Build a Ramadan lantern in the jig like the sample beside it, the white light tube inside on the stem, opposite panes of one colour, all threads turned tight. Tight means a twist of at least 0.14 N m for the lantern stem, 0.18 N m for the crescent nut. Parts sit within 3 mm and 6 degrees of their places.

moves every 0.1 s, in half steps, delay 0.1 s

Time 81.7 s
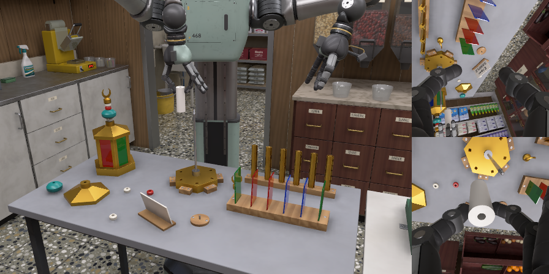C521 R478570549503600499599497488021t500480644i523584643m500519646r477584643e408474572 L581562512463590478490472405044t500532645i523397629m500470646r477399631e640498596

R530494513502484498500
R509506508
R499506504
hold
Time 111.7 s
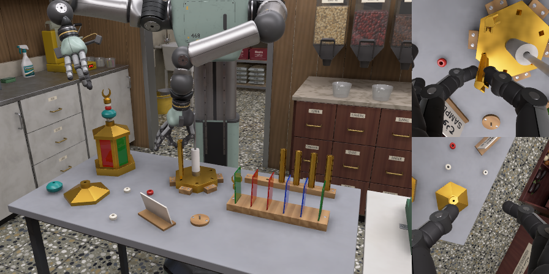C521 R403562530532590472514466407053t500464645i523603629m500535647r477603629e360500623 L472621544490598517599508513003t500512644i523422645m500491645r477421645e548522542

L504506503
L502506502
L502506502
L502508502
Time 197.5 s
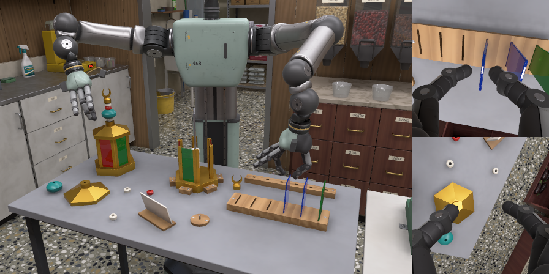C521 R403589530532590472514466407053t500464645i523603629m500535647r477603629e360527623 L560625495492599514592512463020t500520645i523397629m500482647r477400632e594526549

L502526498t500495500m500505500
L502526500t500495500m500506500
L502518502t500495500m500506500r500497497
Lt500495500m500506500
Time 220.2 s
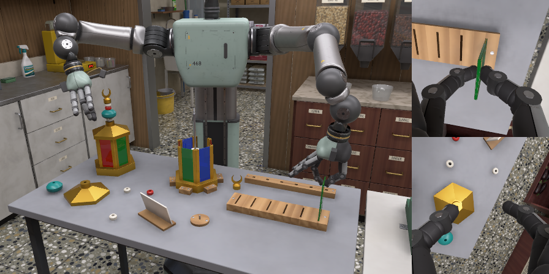C521 R403589530532590472514466407053t500464645i523603629m500535647r477603629e360527623 L584626485492599515592513462000t500507644i523408638m500492646r477404635e591531547

L476448547500554500500i500502501r500506504e513440518
L465460565500578500500r500507504e518434525
L459464574500592500500
L459464574500594500500
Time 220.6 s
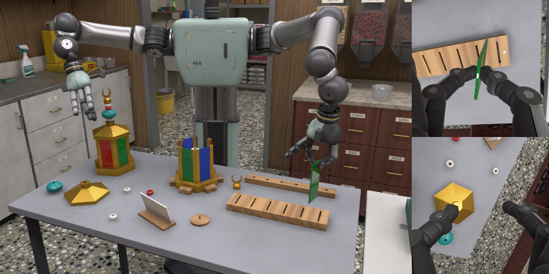C521 R403589530532590472514466407053t500464645i523603629m500535647r477603629e360527623 L579615494498599516571512430000t500507644i523415642m500492646r477412640e596518552

L457466574500592500500r500505502
L455466574500592500500
L454468571500592500500r500505502e494450523
L452470571500592500500e488450522
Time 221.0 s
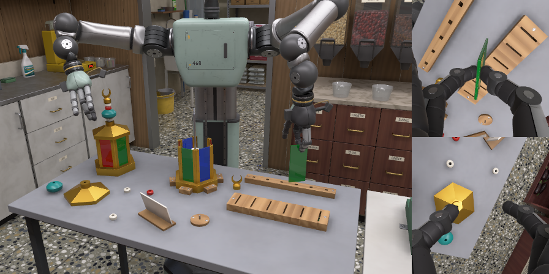C521 R403589530532590472514466407053t500464645i523603629m500535647r477603629e360527623 L568607511510599512500512401000t500507644i523415643m500492646r477419644e599503560

L448472570500592500500
L444472568502592500500
L441476563502592500500e490482509
L437478561500592500500e489484506
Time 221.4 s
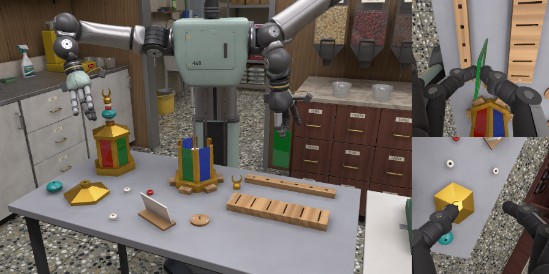C521 R403589530532590472514466407053t500464645i523603629m500535647r477603629e360527623 L558602524516599504443512419000t500507644i523415643m500492646r477421644e597496564

L439480561500590500500
L437478561502594500500
L437478561502592500500
L435478560502592500500e474470512
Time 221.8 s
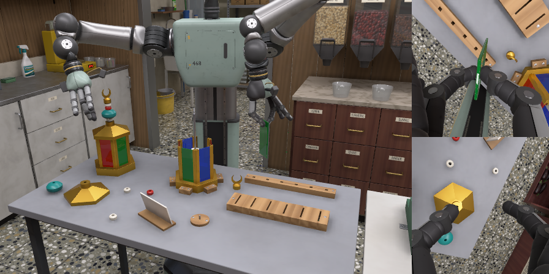C521 R403589530532590472514466407053t500464645i523603629m500535647r477603629e360527623 L544597536515599493404513475000t500507644i523415643m500492646r477421644e594491566

L436480556502592500500e474472512
L435480552502594502500e474474512
L433478548502592502500
L432476543500590502500
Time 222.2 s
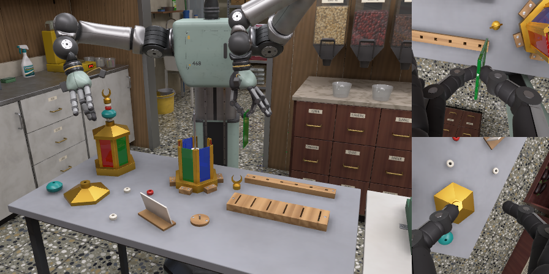C521 R403589530532590472514466407053t500464645i523603629m500535647r477603629e360527623 L529593548507599486411513543000t500507644i523415643m500492646r477421644e588484569

L428478543500592500500
L427478539500592500500e465486502
L425476536502592500500e465486504
L423476534502592500500e465488502
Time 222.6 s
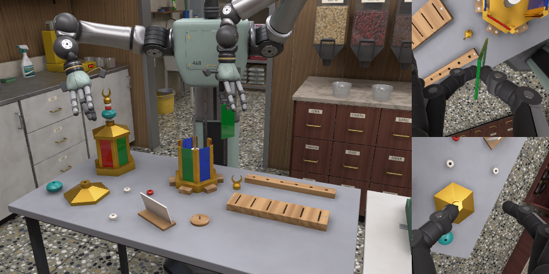C521 R403589530532590472514466407053t500464645i523603629m500535647r477603629e360527623 L512588556497599484459513590000t500507644i523415643m500492646r477421644e581480570

L428478531500588502500e462484508
L434482530500582502500e460484510
L451496524500562500500
L469512515502540500500
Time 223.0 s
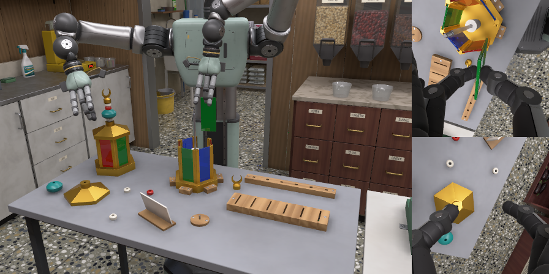C521 R403589530532590472514466407053t500464645i523603629m500535647r477603629e360527623 L496584563488599490523512596000t500507644i523415643m500492646r477421644e572476572

L487526506502518500500
L500532502500506502500
L504522503
hold
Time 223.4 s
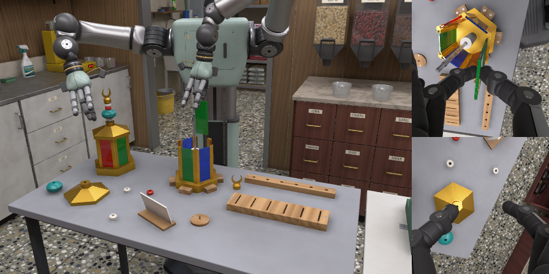C521 R403589530532590472514466407053t500464645i523603629m500535647r477603629e360527622 L491589565487599493541512590000t500507644i523415643m500492646r477421644e567479569

Lm500533479r500501501
hold
hold
hold
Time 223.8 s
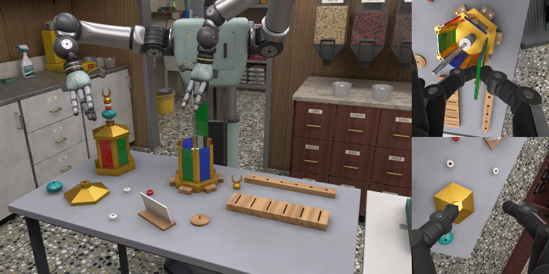C521 R403589530532590472514466407053t500464645i523603629m500535647r477603629e360527623 L491590565486599493541512590000t500507644i523415643m500492646r477422645e567479568

hold
hold
L506502503
L505506505
L505506505
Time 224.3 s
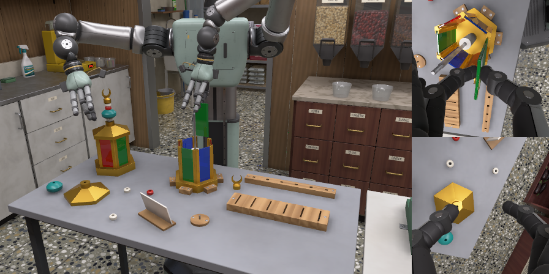C521 R403589530532590472514466407053t500464645i523603629m500535647r477603629e360527623 L491590565486599493541512590000t500507644i523415643m500492646r477422645e567479568

hold
hold
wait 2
L502500502500498500500
L502502502
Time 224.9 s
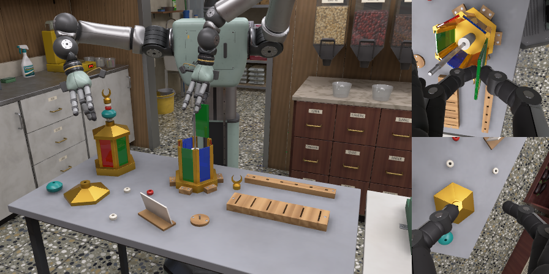C521 R403589530532590472514466407053t500464645i523603629m500535647r477603629e360527623 L492591565486599493541512590000t500507644i523415643m500492646r477422645e567480568

L502504502
L504506503
L504508503
L504506503
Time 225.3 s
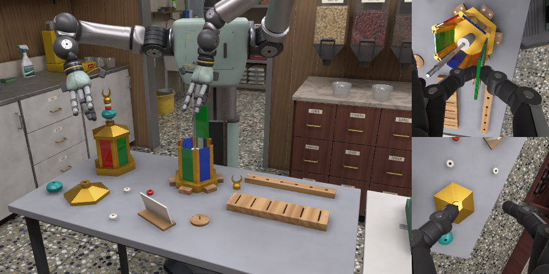C521 R403589530532590472514466407053t500464645i523603629m500535647r477603629e360527623 L492592565486599493540512591000t500507644i523415643m500492646r477422645e566480567

L502502502
hold
hold
hold
L504520503
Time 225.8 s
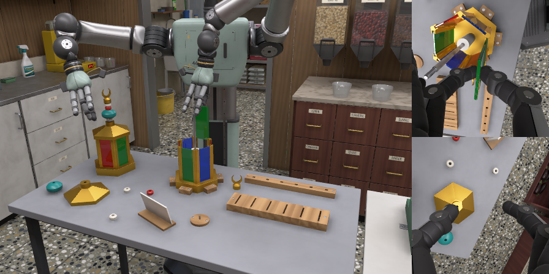C521 R403589530532590472514466407053t500464645i523603629m500535647r477603629e360527623 L491593565486599493540512591000t500507644i523415643m500492646r477422645e566481567

L504544503
L502566502
L502578500e461542465
L502582500e459546465
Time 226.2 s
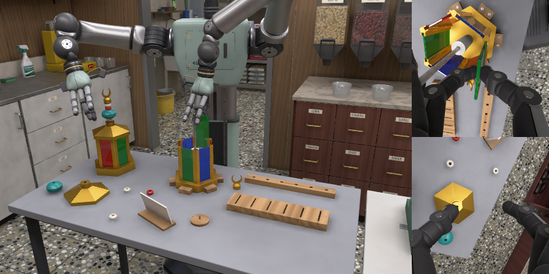C521 R403589530532590472514466407053t500464645i523603629m500535647r477603629e360527623 L492604565486599493540512591000t500507644i523415643m500492646r477422645e562485562

L502580502e461552465
L503566505e470546471
L504548503
L502530500
